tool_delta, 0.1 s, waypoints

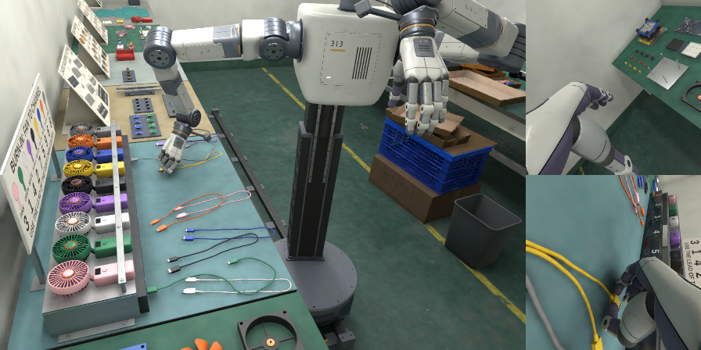R -326 791 1237, -58 81 -12, 19 -1 -98, 3, tips 18 34 105, 18 62 107, 7 44 72, -10 40 64, -21 39 58. L 277 293 690, 0 100 0, -4 0 100, 96, tips 15 12 123, 21 -106 124, 4 -106 125, -13 -107 122, -28 -104 102. Base. Camera 791, 3 54 84, 100 -5 0

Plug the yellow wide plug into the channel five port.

R502498500501500499497t502512494i503485493m500500497r500500497l501501497 L501500500 B500500500
